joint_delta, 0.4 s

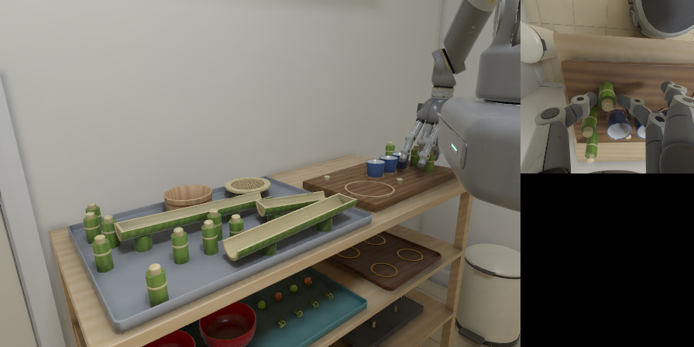R joints 98 56 16 78 -26 54 -151, 104 -654 81, 8 0 -100, 56 83 4, 35, tips 0 -30 176, 30 99 175, 0 28 178, -30 98 175. Torso joints 844. Base. Camera 240 514 355, 33 -90 -29, -94 -33 -4

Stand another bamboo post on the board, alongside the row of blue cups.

R500500500500500500500506t500497500i500523486m500502500r500525483 B500500500
